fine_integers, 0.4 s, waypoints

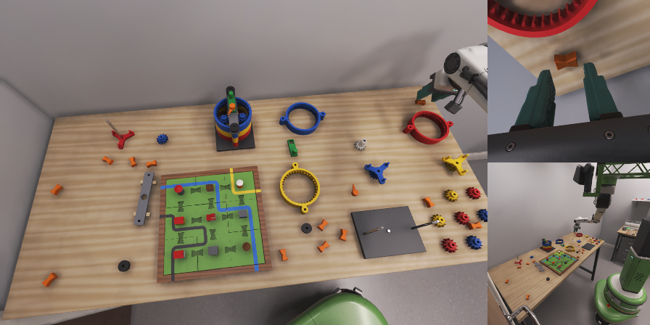R 647 -595 46, 26 -23 -94, 66 75 0, 34. Base. Head -30 65. Camera 495 164 645, 37 -21 -91, -50 -87 0
64740,-59546,4591,9860,26250,-1718,3401,0,0,0,-5237,11349

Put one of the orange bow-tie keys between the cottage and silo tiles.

64706,-59548,1920,9805,26270,-1707,1701,-8,-41,2,-5254,11331
